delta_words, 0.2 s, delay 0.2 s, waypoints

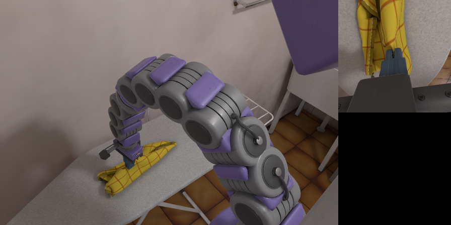R -135 807 577, -4 100 3, 76 5 -65, 2. Base. Camera 1782, 1 68 73, 100 -1 0

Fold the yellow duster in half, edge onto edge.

R right 62 down 53 near 53 tipaway 7 tipleft 8 close 1 B500500500
